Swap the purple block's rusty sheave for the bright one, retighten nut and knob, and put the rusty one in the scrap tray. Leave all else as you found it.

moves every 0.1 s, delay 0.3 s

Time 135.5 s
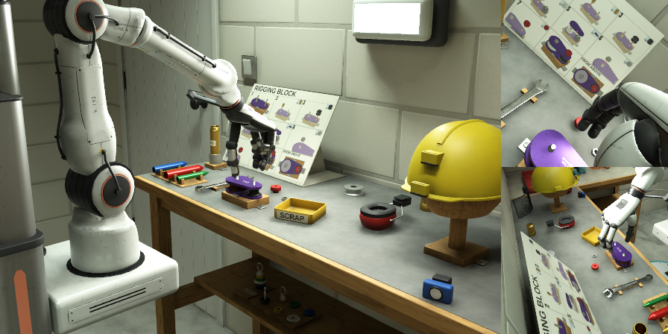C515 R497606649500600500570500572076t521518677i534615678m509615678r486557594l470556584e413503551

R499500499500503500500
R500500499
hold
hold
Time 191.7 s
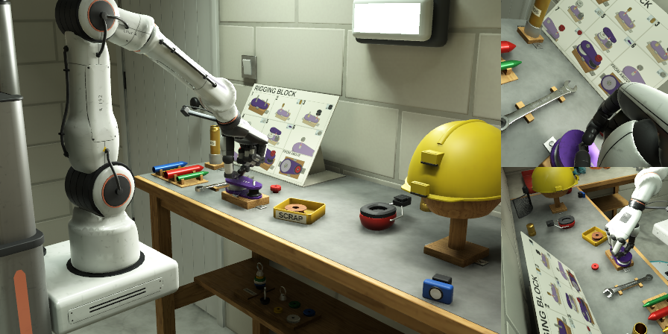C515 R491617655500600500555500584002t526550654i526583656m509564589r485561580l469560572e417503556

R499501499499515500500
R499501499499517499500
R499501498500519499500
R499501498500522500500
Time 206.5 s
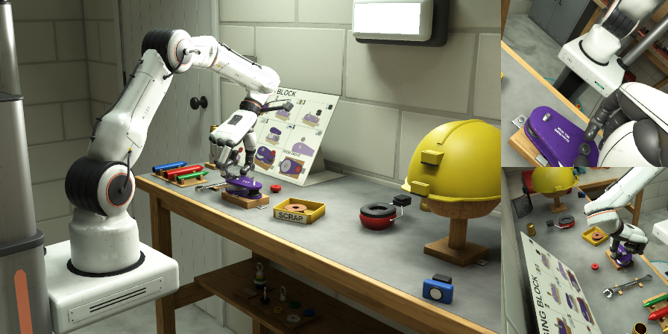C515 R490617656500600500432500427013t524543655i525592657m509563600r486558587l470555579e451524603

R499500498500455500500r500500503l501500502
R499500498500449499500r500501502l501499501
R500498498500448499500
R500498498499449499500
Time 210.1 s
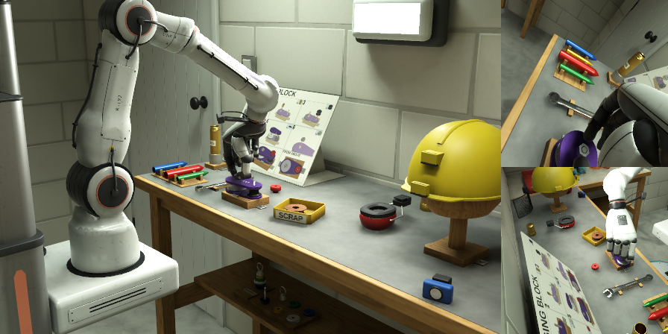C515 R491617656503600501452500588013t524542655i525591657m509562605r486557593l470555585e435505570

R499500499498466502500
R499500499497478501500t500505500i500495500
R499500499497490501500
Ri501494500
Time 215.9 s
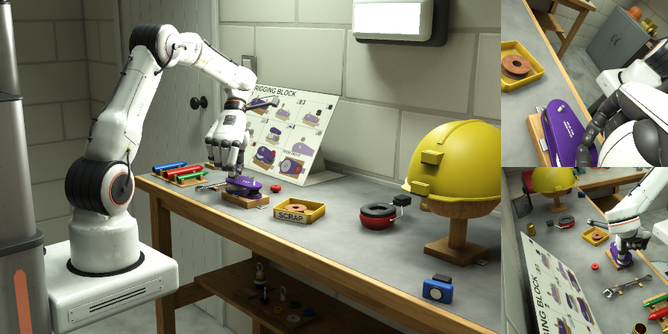C515 R489617655501600499474500403002t523550654i526582657m509564589r485561580l469559572e444521603

R502501499
hold
hold
Rt501503499i501495498
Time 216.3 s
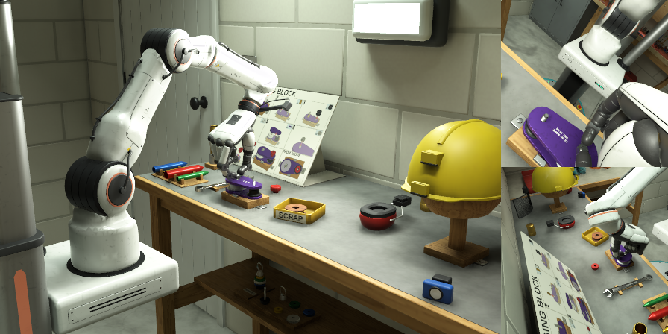C515 R489617656501600499432500427002t524550654i526582657m509564589r485561580l469559572e450523603

Rt500501500i500499500
Rt500499500i500501500
Rt500498500i500502500
Rt500497500i500502500
Rt500497500i499502500
Rt501494500i499507499m500499505r500498503l500499502
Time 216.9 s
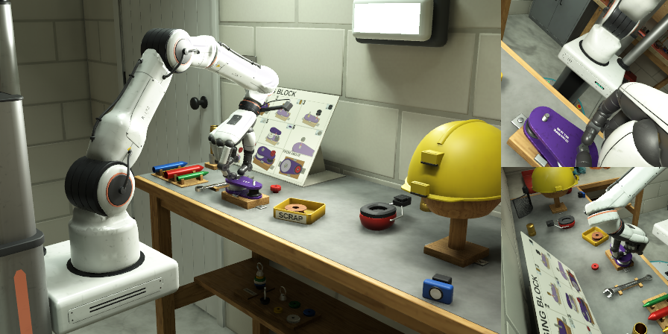C515 R490617656500600500432500426003t524550654i526584657m509564589r485561580l469559572e451523603

Rt501495501i499508499m500499508r500499505l501497508
Ri499505500m500499508r500499505l501498505
Ri499500500m500500508r500498509l502497505
R499499499500495500500m500499507l501498504
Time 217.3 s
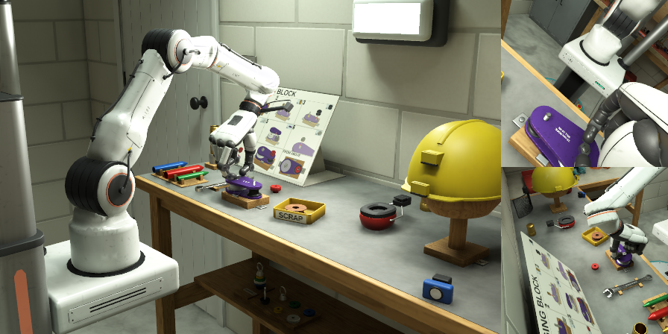C515 R490618656500600500432500426009t524546654i525587657m509564590r486560580l468559572e451524603

R499499498500485500500i500499500m500500503r500499507l501498504
R499499498500473500500m500500503r500500503
R499499498500460500500m500500503r500500502l501501502
R499500498500451500500
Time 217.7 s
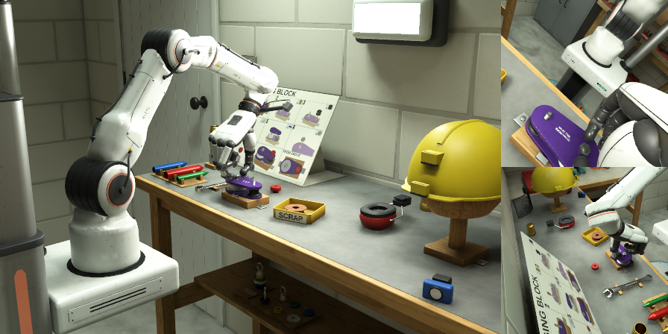C515 R490618656500600500435500424014t525542655i524592657m509562602r486557590l470555580e450524603

R500499498500449499500l500501502
R500499497499448499500
R500499497499448499500
R500498498500448499500
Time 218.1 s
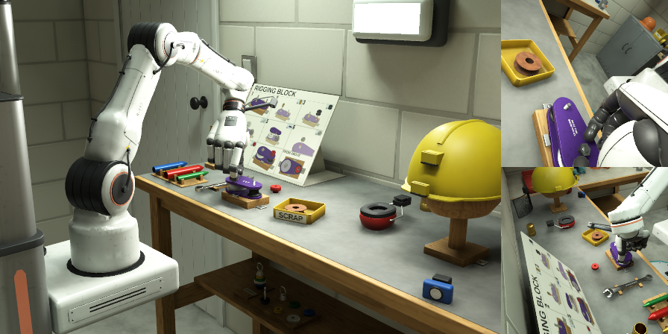C515 R490618655499600501494501400013t525542655i524592657m509562605r486557594l470555584e443520602

R501498498500448499500i500499500
R501499498500449499500
R500499498501447499500
R500499498501448500500
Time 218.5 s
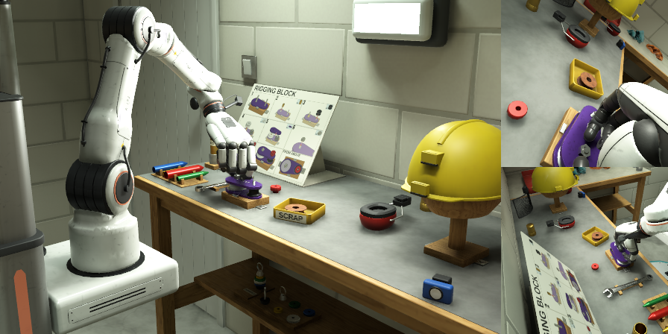C515 R490618655499600500566500425013t525542655i524592657m509562605r486557594l470555585e431511591

R500499498501450500500
R500499498502454500500
R500499498502462499500
R500499499502470500500
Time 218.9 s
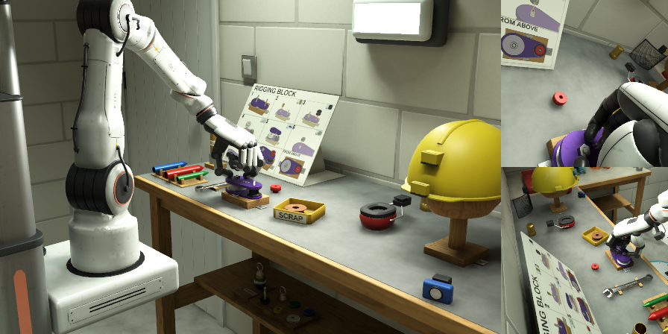C515 R490618655499600498600500493013t525542655i524591656m509562605r486557594l470555585e423504571

R500499499501473500500
R501500499501477500500
R501499499502481500500
R501499499502483501500
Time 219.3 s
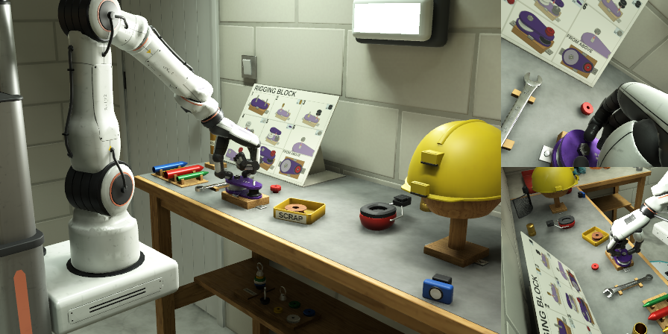C515 R490618655500600499588501547013t525542655i524591657m509562605r486557594l470555585e419503558

R500500499501485501500
R501500500501486500500
R501499500501486500500
R500499499501487501500
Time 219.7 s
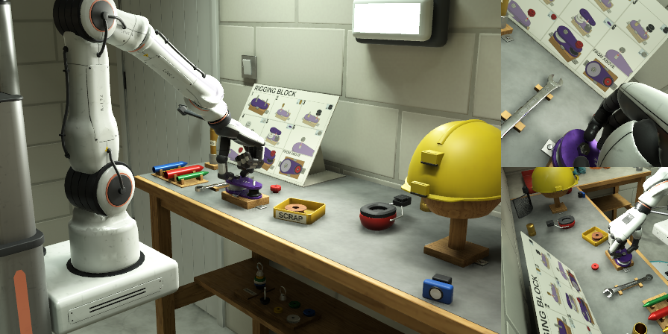C515 R491617655500600499571500570013t525542655i524591657m509562605r486557594l470555585e417503555

R500500499501487501500
R500500500500485501500
R500499500500484500500
R500499500501484500500
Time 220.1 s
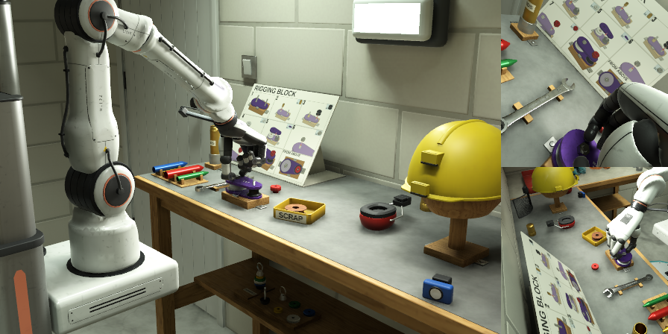C515 R491617655501600499557500582013t525542655i524591657m509562605r486557594l470555585e417503556

R500500500501481501500
R501500500501477501500
R501499500501476501500
R500499500500472501500
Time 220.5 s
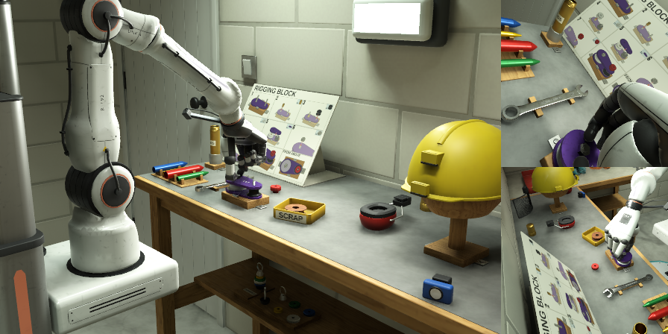C515 R491618655501600499533500594013t525542655i524591657m509562605r486557594l470555585e419503558

R500500500500465501500
R500500500500460501500
R500500500499455501500
R500500500499450501500
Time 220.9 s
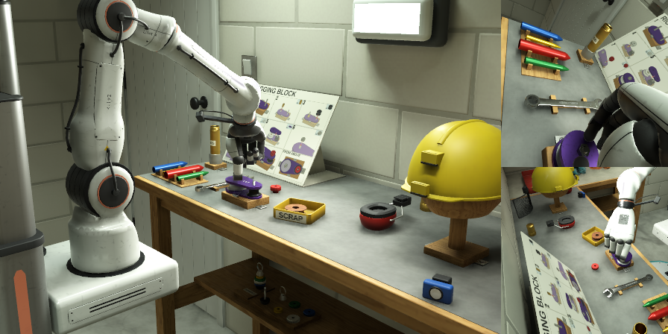C515 R491617656502600500493500600013t525542655i524591657m509562605r486557594l470555585e426503563

R500501499499448502500
R499501499498450502500
R500501499497459502500
R499501499497469501500t500502500i500498500
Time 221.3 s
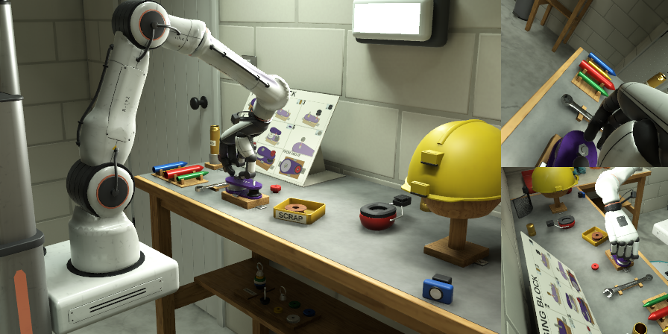C515 R491617656503600502430501571013t525542655i524591657m509562605r486557594l470555585e441508575

R500501498498484501500t500507500i501495500
Rt500504500i501495500
Rt500503500i501495500
R500499499t500501500i501495500
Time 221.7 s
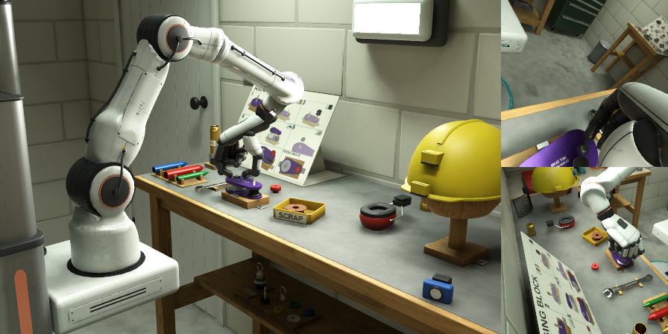C515 R490618656501600502403501524012t525543655i525590657m509562605r486557594l470555585e451515587

R499499499499500500500t500502500i500496500
Rt500503500i500500499
Rt500499500i500499499
Rt500502499i500495498m500500499r500500499l501500499
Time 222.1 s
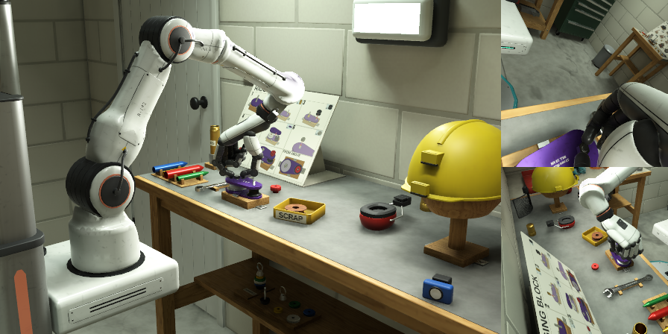C515 R490618656500600501402500522004t525548655i526584657m509562605r486557594l470555585e452516588

Rt500505497i501492497m500499495r500500496l501500496
Rt501508496i502490495
Ri502492496m500500495r500500496l501501496
Ri501491496m500500495r500500496l501501496
Rr500500496
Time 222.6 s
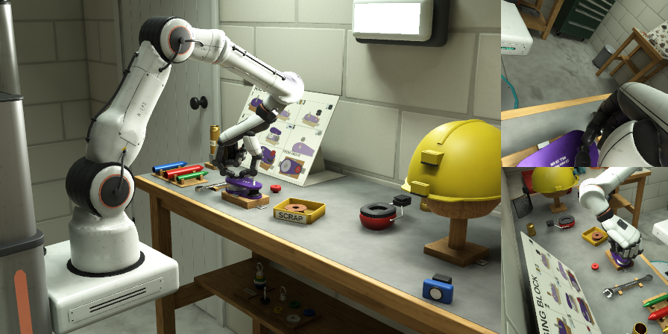C515 R490618656500600500402500522001t524549654i526582656m509562602r486557591l470556582e452516588

Rt501507498m500500496r500501496l500501497
R500500499500501500500m500500496r500501496l500501497
R501500499500510500500
R501500498500521500500m500501496r500501496l500501497
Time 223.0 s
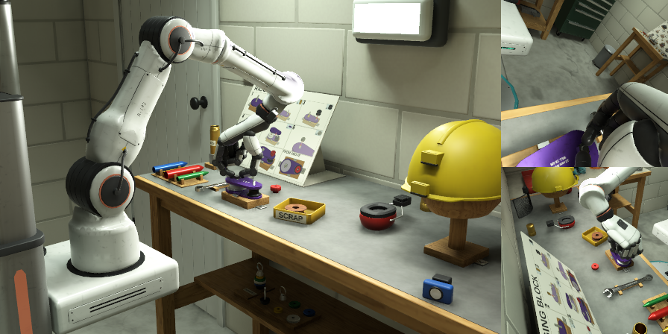C515 R490618656500600500402500522001t525550653i525582657m509561597r486557587l470557578e452516588

R501500498501535500500
R501500498501546499500
R501500497501551499500m500502498r499502499l500501499
R500500497501551499500
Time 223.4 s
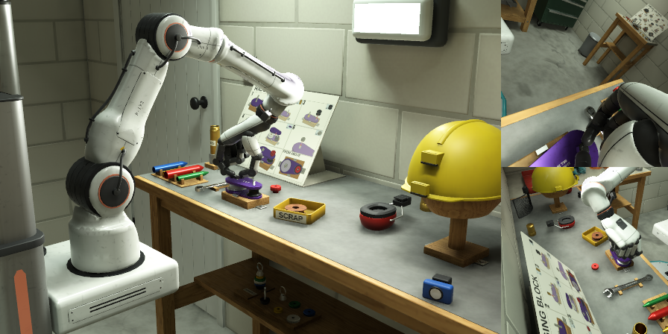C515 R490618656500600499407500537001t525550654i525582657m509562592r486558582l470558574e451515586

R500500497501548499500
R499500497501544498500r500502499
R499500497501539498500
R499500498501532498500
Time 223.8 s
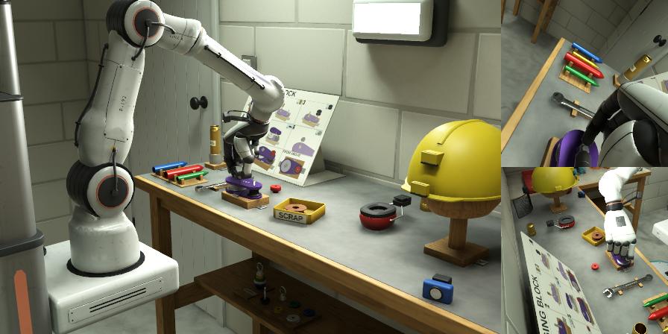C515 R491618656499600498463501593002t525550654i526582657m509564589r486560580l469559573e438507572

R499500498501527499500
R499501498501523499500
R499501498500520499500
R499501498500518498500
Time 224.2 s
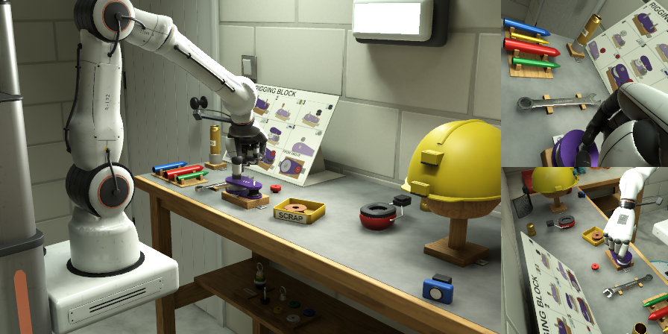C515 R491618655500600499512501599002t525550654i526582657m509564589r486561580l469559572e425503562

R499501498500517499500
R499501499500516499500
R499501499500514499500
R499501499500513499500
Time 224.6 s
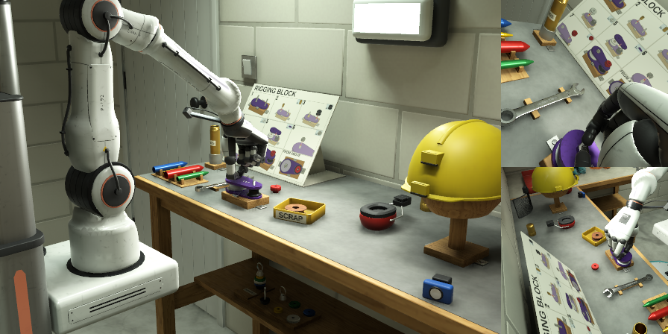C515 R491617655500600500545500589002t525550654i525582657m509564589r486561580l469559572e419503558

R499501499499514500500
R499501499499514500500i502490495
R499501499500515499500
R499501499500516499500
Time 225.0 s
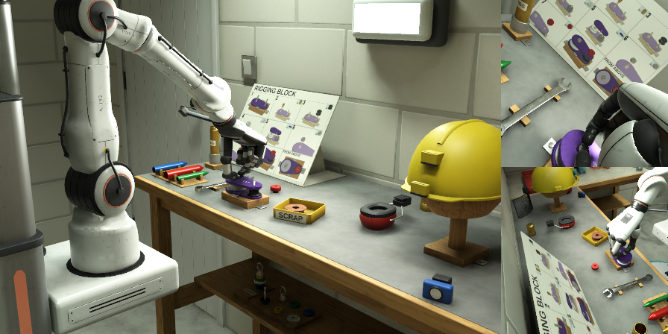C515 R491617655500600500561500579002t525550654i525582657m509564589r486561580l469559572e417503556

R499501499499516500500
R499501499499520500500
R499501499500525499500
R499500499500528499500
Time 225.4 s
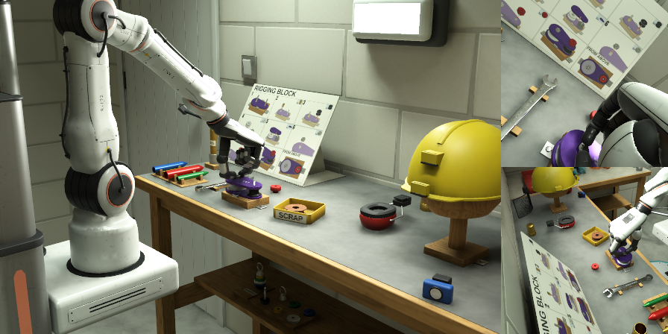C515 R491617655500600500577500563002t525550654i526582657m509564589r486561580l469559572e417503555

R499500499499533500500
R499501499499541500500
R499501500499547499500
R499500500499551500500t500506498
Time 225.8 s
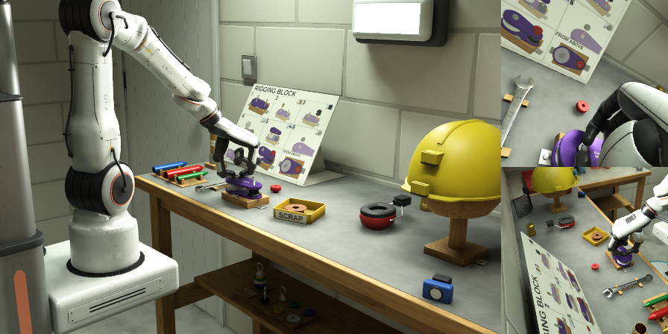C515 R490617655500600501596500527002t525550654i526582657m509564589r486561580l469559572e419503558

R499501501499552500500
R499501501499551501500i501492496
R499501501499553501500i501493496
R500501501499552501500
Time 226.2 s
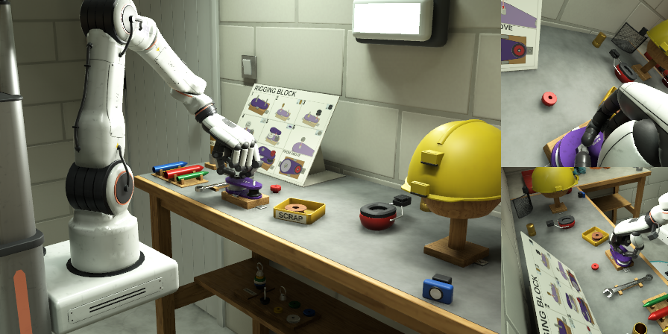C515 R490617655501600501591500458003t524549655i526581656m509564589r486561580l469559572e424505574

R500501502499552501500t501506498
R500502502499551501500
R501502501500552501500t502505498
R501502501500552501500t502505498
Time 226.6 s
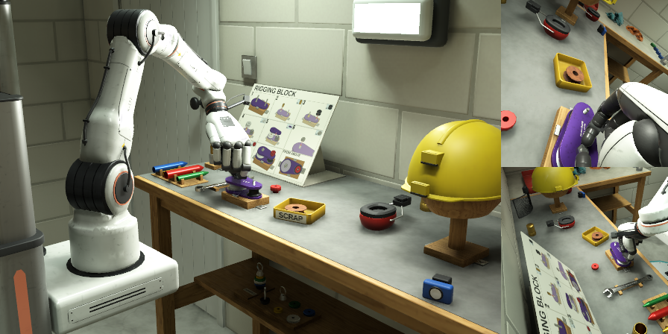C515 R489617655501600501543500410003t523549655i526581657m509564589r486561580l469559572e433513594

R502501501500548501500t502506497i502491495
R502501500501537501500
R502501500501526501500t501507498
R502501499501513501500
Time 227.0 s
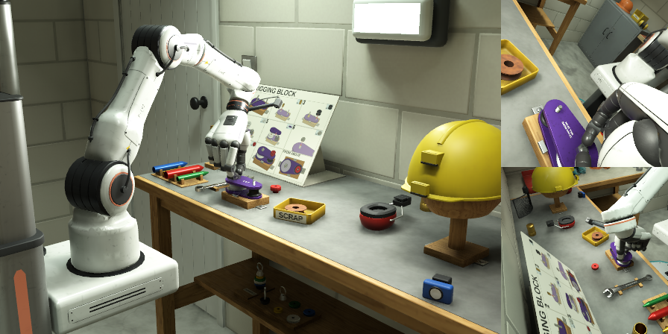C515 R489618655501600499466500406002t524550654i526582656m509564589r486561580l469559572e445522604

hold
hold
Rt501505498i501491496
Rt500502499i500496498
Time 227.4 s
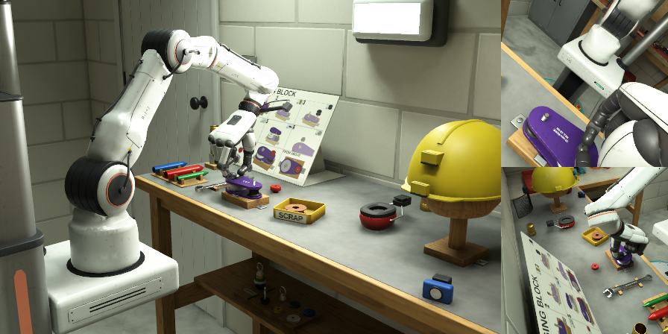C515 R489618656500600499432500427002t524550654i526582656m509564589r486561580l469559572e451524603

Rt500499500i500501500
hold
R501500499t500498500i500502500
Rt500497500i500502500
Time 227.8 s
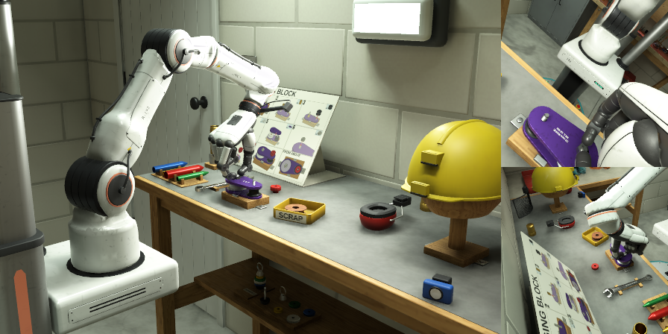C515 R489618656500600500432500427002t524550654i526582656m509564589r486561580l469559572e451524603

Rt500495500i499505500m500500501r500500501l500500501
Rt500495501i499507500m500499507r500500504l500500504
Rm500499508r500499506l501497507
Ri500502500m500500508r500497509l501498504
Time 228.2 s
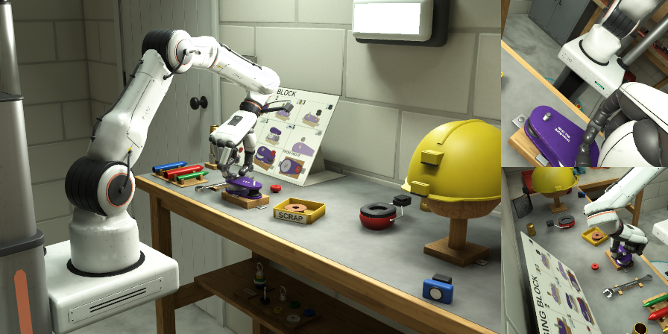C515 R490618656500600500432500427007t524547654i525585656m509564589r486561580l469559572e451524603

R500499499500499500500m500499508r500497507l501498506
R500499499500491500500m500499507r500500503l501499506
R499500498500480500500m499499505r500500503l501498504
R498500498500467500500l500500502
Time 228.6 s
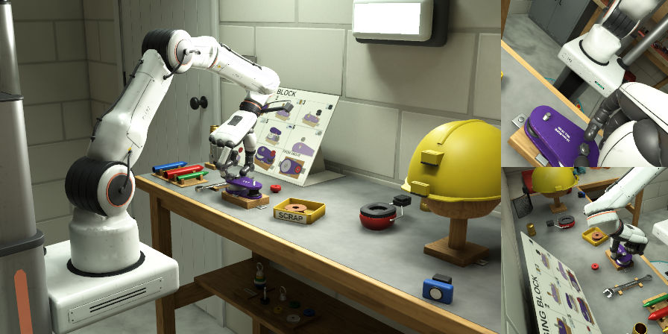C515 R490618656500600500432500426014t524543655i525592656m509564598r486559588l469557578e451524603

R499499498500455499500l500500501
R499499497500449499500m500500501r500499502
R500499497500449499500
R500499498499448500500
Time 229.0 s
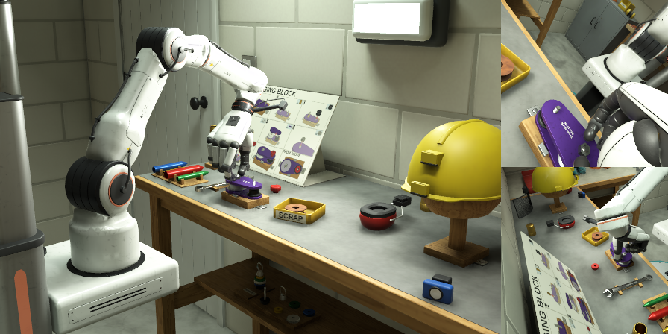C515 R490618656500600500464500407013t524543655i525591656m508562604r486558592l470556584e447523604

R500499498499447500500
R500499498500449499500
R501499497501448499500
R501499498501447499500i499499501
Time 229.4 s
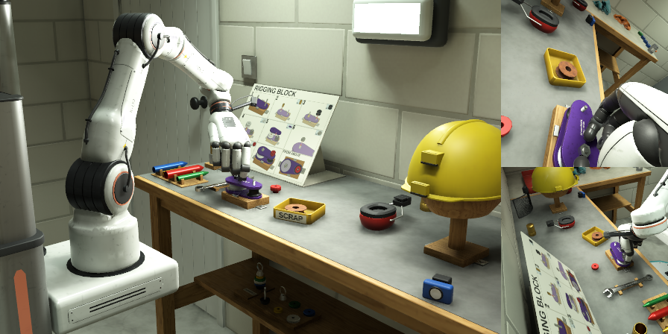C515 R490618655499600500540500408013t524543655i525591656m509562605r486557594l470556584e436515597

R501499498501449499500
R500499498501449500500
R500500498501451500500
R500500499501458499500
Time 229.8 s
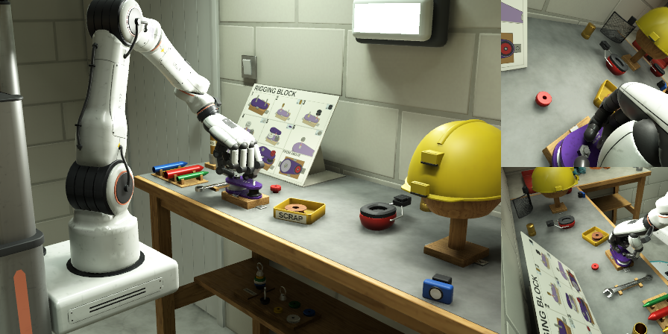C515 R490618655500600499593500464013t524543655i524591656m509562605r486557594l470556584e426506579

R500500499502466500500
R500500499502471500500
R500500499501474500500t501499500
R500500499501479500500
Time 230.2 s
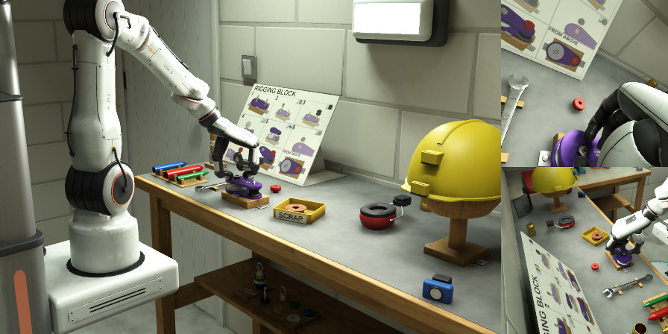C515 R491618655500600498597500526012t524543655i524591657m509562605r486557594l470556584e420503561

R500501499501483501500
R500501499501484501500
R501501499501485501500i500500499
R501500499501487501500
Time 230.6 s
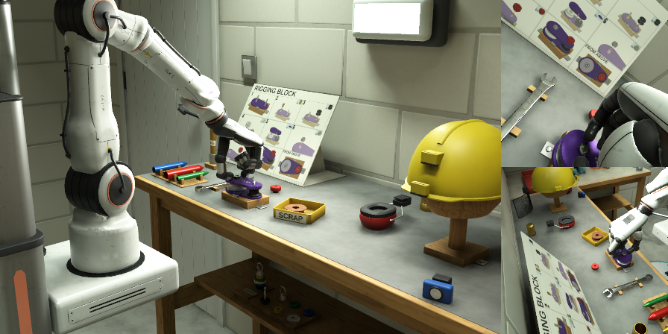C515 R490618655501600499578500563013t525542655i524591657m509562605r486557594l470556584e417503556

R500500500501487500500
R500500500501486500500
R500500499500486501500
R500500499500486501500i500500501
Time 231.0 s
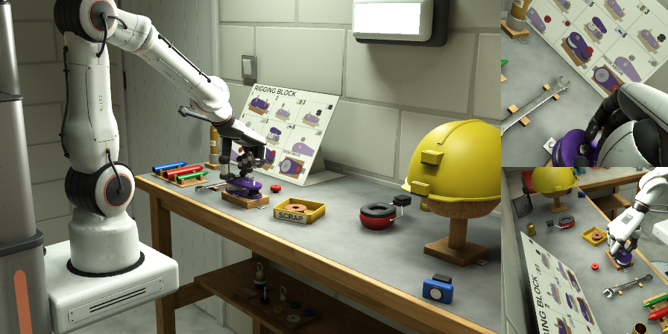C515 R491618655501600499562500578013t525542655i525591656m509562605r486557594l470556584e417503556

R500500500501484501500
R501500500501483500500
R500500500500479500500
R499500500500476501500
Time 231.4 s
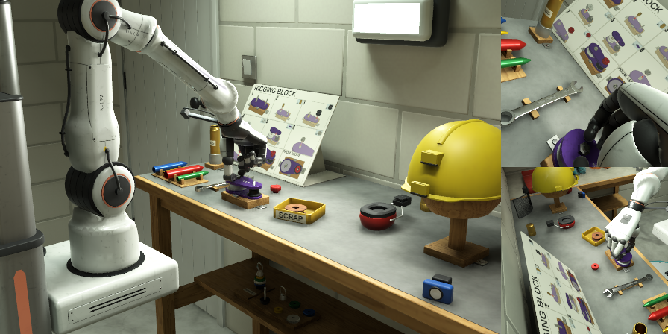C515 R491618655501600499546500589013t525542655i525591656m509562605r486557594l470556584e419503557

R500500500500475501500
R501500500500469501500i499500500
R500500500500462501500
R500500500500458502500
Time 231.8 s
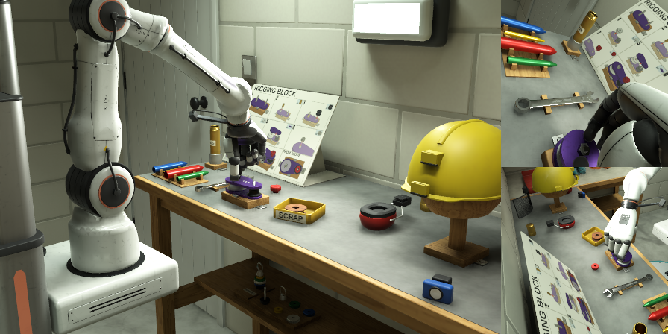C515 R491618655502600500512500599013t525542655i525591657m509562605r486557594l470556584e423503561

R500500500499454502500
R500501500499450501500i500500499
R499501500499448501500
R499501499498452502500
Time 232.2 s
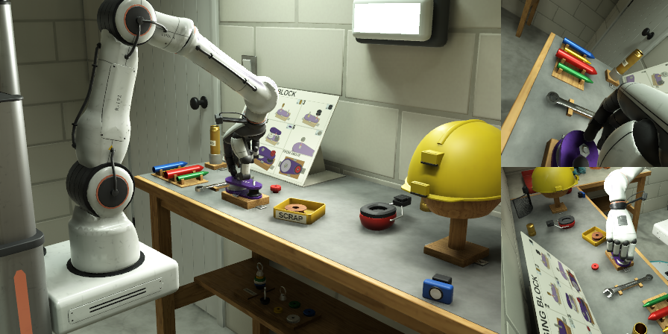C515 R491618656502600501456500590014t525542655i524591657m509562605r486557594l470556584e435505570

R500500499497462502500
R500500499497475501500t500502500i500499501
R500500498498489501500t500507500i501493501
Rt499505500i501490500
